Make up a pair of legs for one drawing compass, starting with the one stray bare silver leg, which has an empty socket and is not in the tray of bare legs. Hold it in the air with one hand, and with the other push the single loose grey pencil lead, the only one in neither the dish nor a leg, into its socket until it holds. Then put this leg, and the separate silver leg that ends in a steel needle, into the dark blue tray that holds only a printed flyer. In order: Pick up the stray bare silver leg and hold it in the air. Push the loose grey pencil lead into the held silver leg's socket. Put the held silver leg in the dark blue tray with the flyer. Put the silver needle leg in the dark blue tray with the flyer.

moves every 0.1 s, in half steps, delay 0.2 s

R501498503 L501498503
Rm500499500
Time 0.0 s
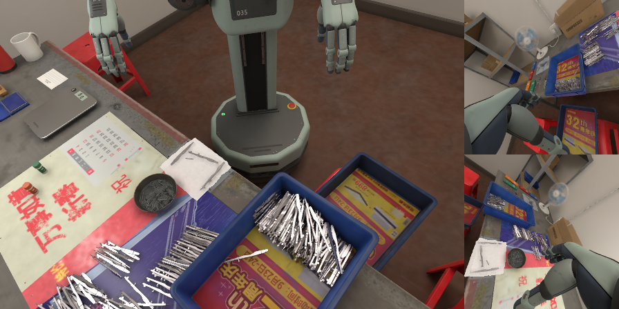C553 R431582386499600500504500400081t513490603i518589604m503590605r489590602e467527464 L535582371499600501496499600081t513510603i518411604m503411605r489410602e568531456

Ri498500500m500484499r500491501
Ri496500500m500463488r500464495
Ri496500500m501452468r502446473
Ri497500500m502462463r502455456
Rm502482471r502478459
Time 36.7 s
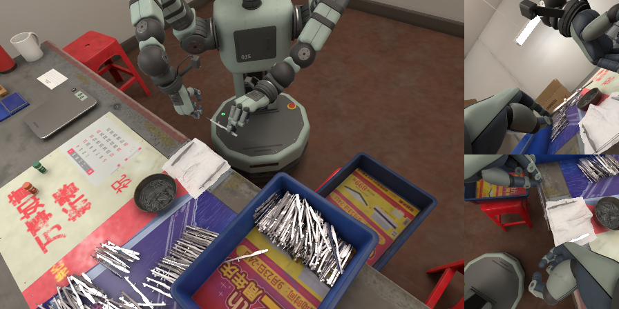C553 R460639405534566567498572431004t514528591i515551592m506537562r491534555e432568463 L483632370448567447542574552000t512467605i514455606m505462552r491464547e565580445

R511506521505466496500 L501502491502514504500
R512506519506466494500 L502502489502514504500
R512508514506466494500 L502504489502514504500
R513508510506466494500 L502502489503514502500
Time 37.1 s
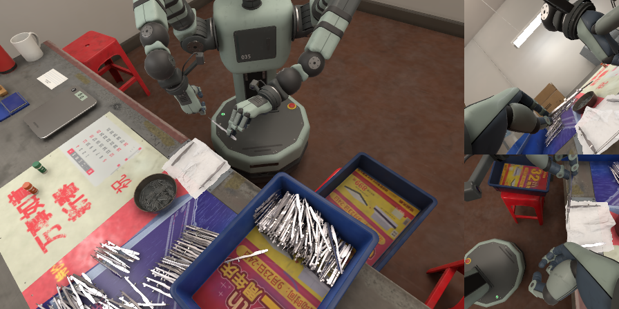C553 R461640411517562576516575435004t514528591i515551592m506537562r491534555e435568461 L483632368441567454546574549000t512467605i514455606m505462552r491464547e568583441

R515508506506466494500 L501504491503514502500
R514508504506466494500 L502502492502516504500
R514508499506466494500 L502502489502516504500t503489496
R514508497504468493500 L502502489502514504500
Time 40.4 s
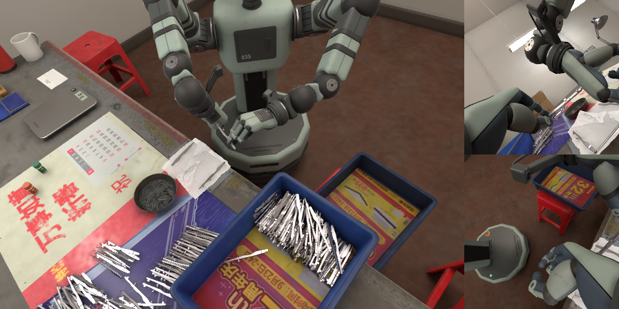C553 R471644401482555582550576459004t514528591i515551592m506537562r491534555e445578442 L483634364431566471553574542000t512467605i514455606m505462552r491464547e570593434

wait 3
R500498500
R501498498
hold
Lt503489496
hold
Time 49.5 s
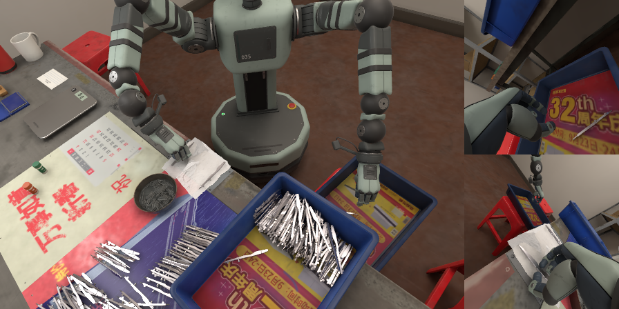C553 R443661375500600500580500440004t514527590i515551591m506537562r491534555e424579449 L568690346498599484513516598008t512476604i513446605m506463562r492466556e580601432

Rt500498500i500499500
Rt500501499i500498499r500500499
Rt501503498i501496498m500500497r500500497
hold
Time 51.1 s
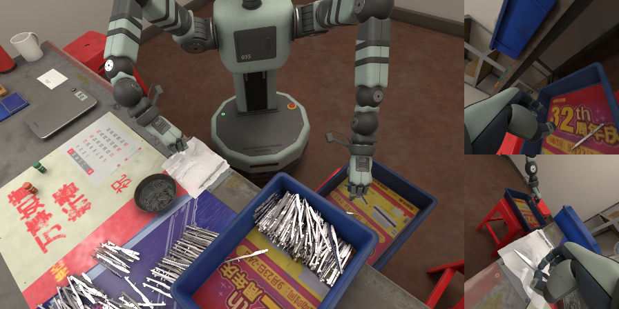C553 R443652375500600500580500440000t515531590i516546591m506537555r491535549e424576452 L563685349495598479516521596010t512476604i513445605m506463562r492466556e579596434

R530472501519532504500 L441448528485508505500
R528486503519534504500 L441448528485508505500
R528490503519534504500 L441446528485508505500
R528488503519532504500 L441446528485510505500
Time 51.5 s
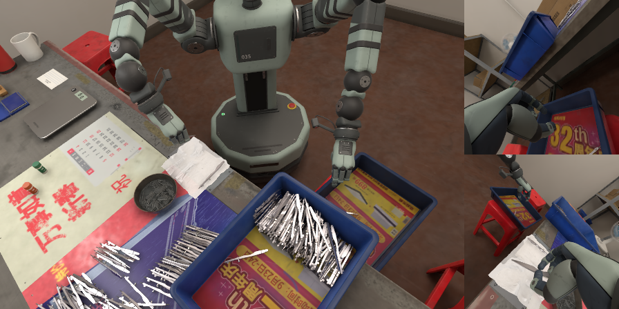C553 R448642375499599511567509427000t514531590i516546591m506537556r491535550e430572455 L550675354491595470521531593010t512476604i513445605m506463562r492466556e577588440

R528488503519532504500 L440446527485510505500
R530490501519534504500 L440448527485508505500
R528492503519534504500 L441446528485508505500
R527490502519532504500 L441446528485508505500
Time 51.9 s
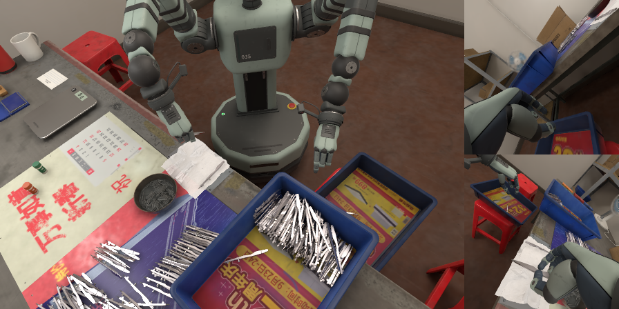C553 R454640376500597525548522415000t514531590i516546591m506537556r491535550e436571455 L538664359485591461525542587010t512476604i513445605m506463562r492466556e575581445

R527490502519532504500 L441446528485510505500
R527490502519532504500 L441448528485510505500
R527490505519532504500 L441448528487508506500
R527490505519532504500 L441448528485508505500
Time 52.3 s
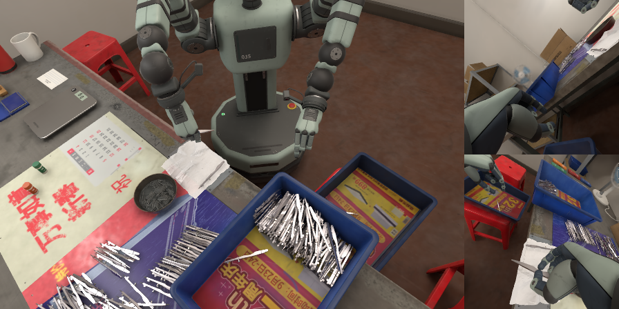C553 R460638376506592538523536410000t514531590i516546591m506537556r491535550e442571453 L524651365479585452529553580010t512476604i513445605m506463562r492466556e571576451

R526490504519534504500 L441446528485510505500
R527490502519534504500 L442448526486510503500
R527490502517532503500 L443448524486508503500
R526490504517532503500 L446452524487508506500
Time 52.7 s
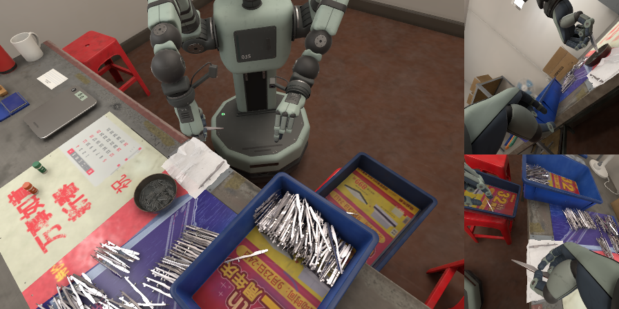C553 R466635377514587548500549413000t514531590i516546591m506537556r491535550e447572450 L511640371472579445532561572010t512476604i513445605m506463562r492466556e567572456

R525490505520532502500 L452456522488506504500
R523492504519530504500 L457462521488506504500
R521492503515526502500 L461466519489506503500
R519492504512524503500 L466470517492506502500
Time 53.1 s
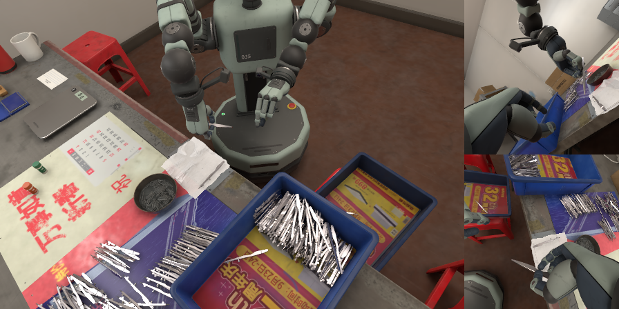C553 R472633377524580555479559422000t514531590i516546591m506537556r491535550e452574447 L501631375467573440533568565010t512476604i513445605m506463562r492466556e562568460

R516492505511520502500 L473472514493504503500e501498503
R514494504510516503500 L476476513493504503500e510504494
R511496502508512502500 L480480509495504501500e512506491
R506498501504508500500 L486486508e509504493
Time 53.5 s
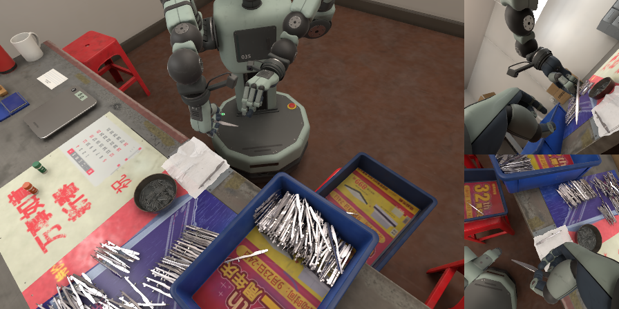C553 R476632378532576557466565432000t514531590i516546591m506537556r491535550e455576444 L494625378464569437534573560010t512476604i513445605m506463562r492466556e560567463

R503498502503504499500 L492492505497500501500
hold
hold
L501500503
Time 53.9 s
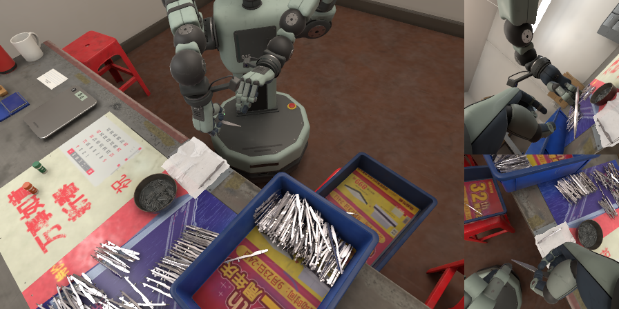C553 R477632378534574558463567436000t514531590i516546591m506537556r491535550e456577443 L491623379462567436534574558010t512476604i513445605m506463562r492466556e561567462

hold
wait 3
Le519510483
L499500502e548524463
Le568540448
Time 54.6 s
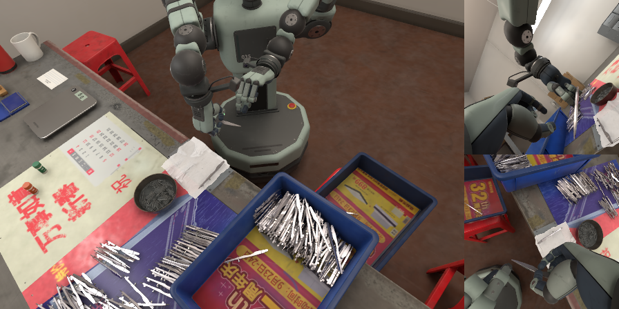C553 R477632378534574558463567436000t514531590i516546591m506537556r491535550e456578442 L491623379462567436534574557010t512476604i513445605m506463562r492466556e561567462

Le571550444
Le565556446
Le556560445
Le550564448
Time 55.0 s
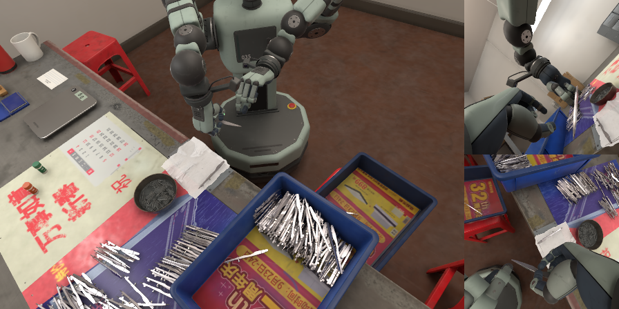C553 R477632378534574558463567436000t514531590i516546591m506537556r491535550e456578443 L491623379462567436534574558010t512476604i513445605m506463562r492466556e573574454

L499498502e541568450
Le535572453
Le528572456
Le523576458
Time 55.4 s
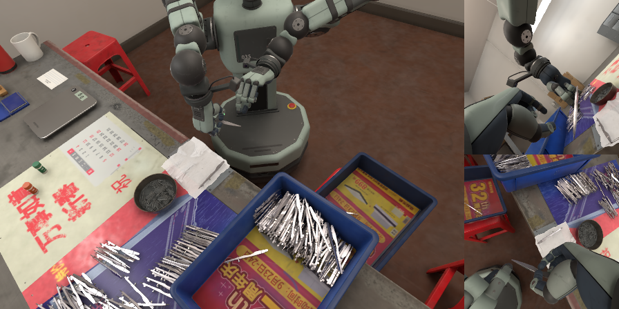C553 R477632378534574558463567436000t514531590i516546591m506537556r491535550e456578443 L491623379462567436534574558010t512476604i513445605m506463562r492466556e583587443

Le516578461
Le508580463
L499498502498500499500e502580466
Le498582468
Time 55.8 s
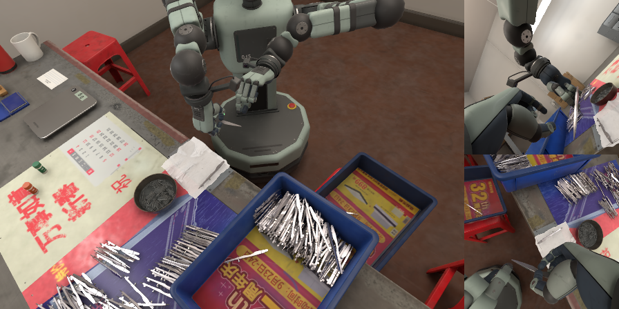C553 R477632378534574558463567436000t514531590i516546591m506537556r491535550e456577443 L491623379462567436534574558010t512476604i513445605m506463562r492466556e588602435

Le491582472
L498496503e483580474
Le475584476
Le470584480
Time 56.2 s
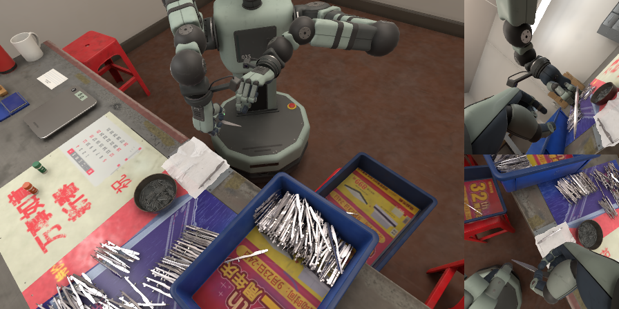C553 R477632378534574558463567436000t514531590i516546591m506537556r491535550e456577443 L491623379462567436534574558010t512476604i513445605m506463562r492466556e587618428

Le465582484
Le458580489
Le451580492
L501496503e444578497
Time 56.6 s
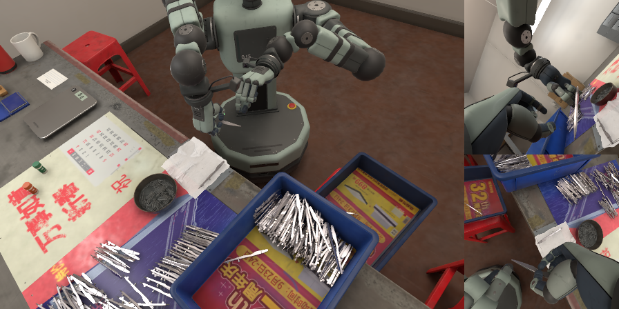C553 R477632378534574558463567436000t514531590i516546591m506537556r491535550e456577443 L491623379462567436534574558010t512476604i513445605m506463562r492466556e581635424

Li500501500e442570500
L498500503501494503500t500497500i500503500
L494504506502488508500t500500501i499500500
L490504508502482515500t500498500i500502500e485496498
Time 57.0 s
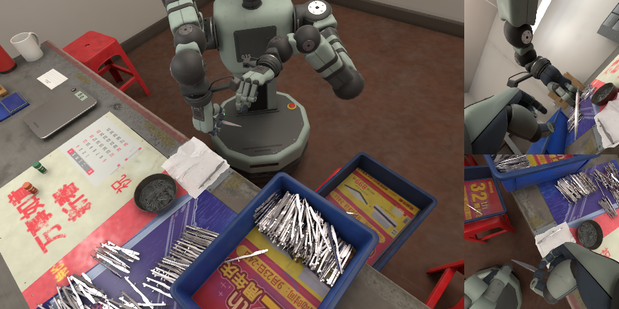C553 R477632378534574558463567436000t514531590i516546591m506537556r491535550e456577443 L491623379462567436534574558010t512476604i513445605m506463562r492466556e570651423

L488506509504478521500t500501500i500499500e470494499
L487506511505474524500e433514499
L484506511505474524500e408544510
L484508511506474525500e427554521
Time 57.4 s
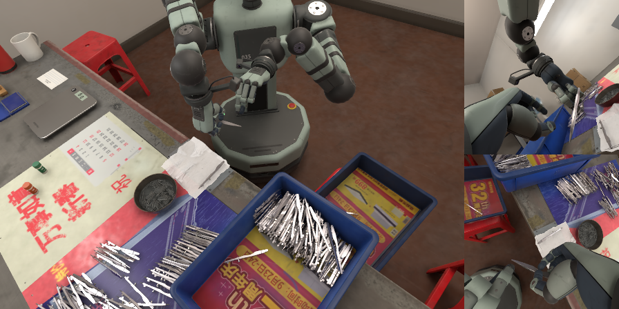C553 R477632378534574558463567436000t514531590i516546591m506537556r491535550e456578443 L490624380463565434523575562008t512475605i513446605m506463562r492466556e564652422

L487510513507472523500e460538516
L490510513507472523500e479514508
L488508512507474520500
L489506507505478519500
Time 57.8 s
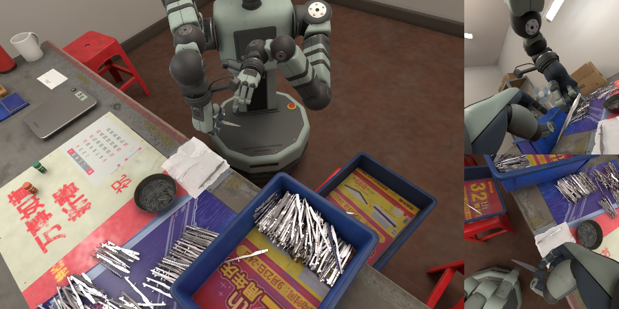C553 R477632378534574558463567436000t514531590i516546591m506537556r491535550e456578443 L486626381465563431498574567009t512476604i513446605m506463562r492466556e549661425

L490508506504482516500
L490512497502486513500
L488516488501488510500
L488518481e520472486
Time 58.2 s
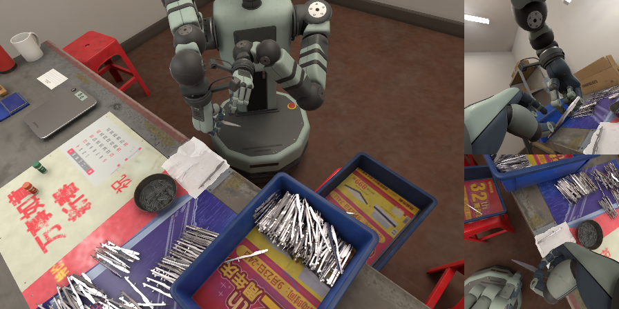C553 R477632378534574558463567436000t514531590i516546591m506537556r491535550e456577443 L484628383469561427474568568009t512476604i513446605m506463562r492466556e545661426

L490516482e526474488
R501498503 L497510489e519484492
Le508494498
hold
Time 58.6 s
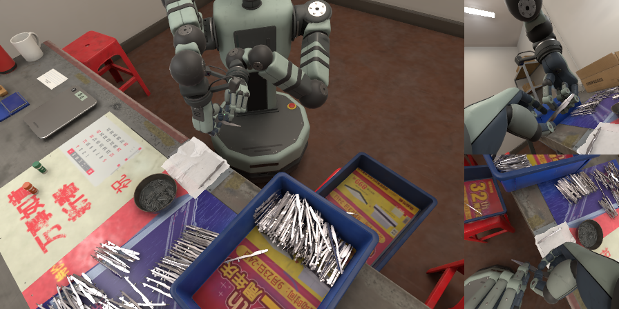C553 R477632378534574558463567436000t514531590i516546591m506537556r491535550e456578443 L481632379470560426467567567009t512476604i513446605m506463562r492466556e547656424

hold
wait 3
L500500504
Lt500499500i500501500e505498499
L498500503t500495500i500505500
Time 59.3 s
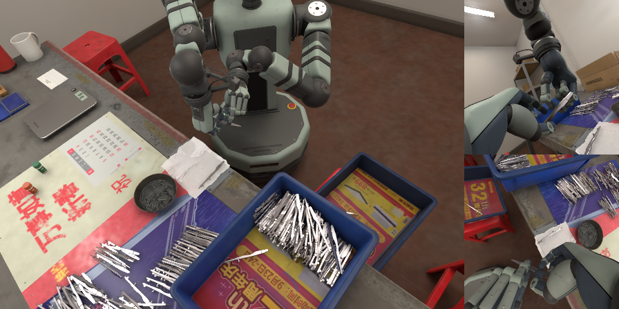C553 R477632378534574558463567436000t514531590i516546591m506537556r491535550e456577443 L481632379470560426467567567009t512476604i513446605m506463562r492466556e548656424

hold
Li500505500
Lt500496500i501505500
Lt500496500i501505500
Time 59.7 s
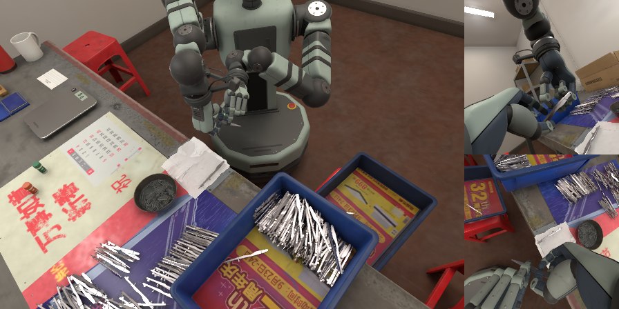C553 R477632378534574558463567436000t514531590i516546591m506537556r491535550e456577443 L481633379470560426467567567004t512473604i513449605m506463562r492466556e548655423

Lt500496500i501505500
Lt500496500i500505499
Li500501500
Lt501496498i501505498
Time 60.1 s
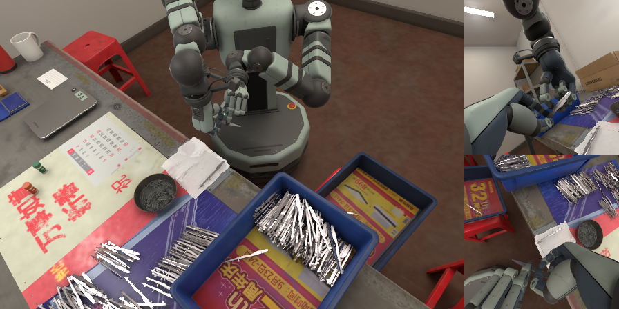C553 R477632378534574558463567436000t514531590i516546591m506537556r491535550e456577443 L481633379470560426467567567000t513469604i514453606m506463562r492466556e548655423

Lt501492497i502509497m500500497r500500497
Li502510496
hold
Rt501502500i500499500 Lm500500497r500500498
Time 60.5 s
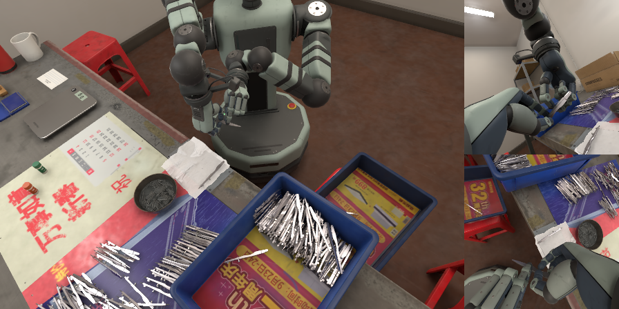C553 R477632378534574558463567436000t514531590i516546591m506537556r491535550e456577443 L481633379470560426467567567000t513468604i514455606m505463562r492466555e548655423

Rt500501500 Lt501492497r500500498
Rt500499500i500501500 Lm500500497r500500498
hold
Rt500495500i499505500m500500502r500499502 Lm500500497r500500498
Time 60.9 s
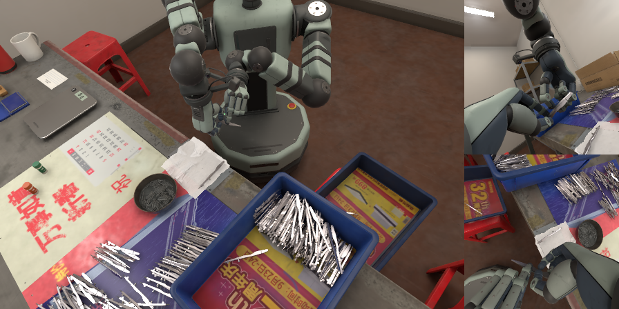C553 R477632378534574558463567436000t515531590i516546591m506537556r491535550e456577443 L481633379470560426467567567000t513468604i515456605m506463558r492466552e548655423

Rt500497500m500500504r500499504
Rm499500505r500499504
Rt500499500i500502500r500500503 Lm500499498r500499498
Rr500500502
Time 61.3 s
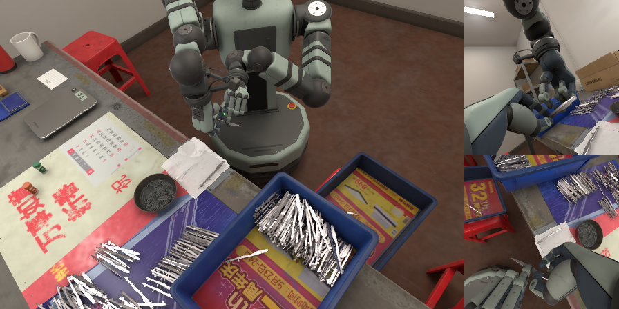C553 R477632378534574558463567436001t514529590i515549591m506537557r491534551e456577443 L481633379470560426467567567000t512468604i515456605m506463555r492466550e548655423

Rm500500501
hold
Li500508497r500499499
hold
R500496500
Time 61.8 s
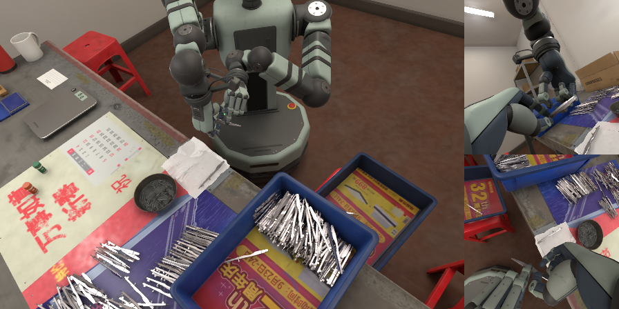C553 R477632378534574558463567436004t514527590i515552591m505537562r491534555e456577443 L481633379470560426467567567000t512468604i515456605m506462553r492465548e548655423

R493482489
R481464477 L505500503
R461446472 L520508502e526508499
R444440476 L537518501e549512499
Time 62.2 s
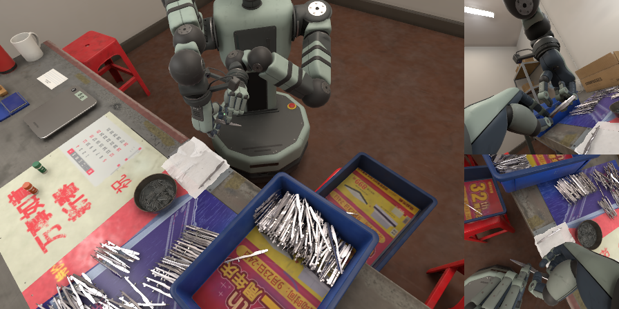C553 R476630377534574558462567436004t514527590i515552591m505537562r491534555e456578442 L481633379470560426467567567000t512468604i514456605m506462553r491464547e548655423

R432444492 L562530497503500499500e581520504
R430456507 L583538494e598526512
R437466516 L598542488501502498500e608528522
R447472515 L603542484501502498500e612518527
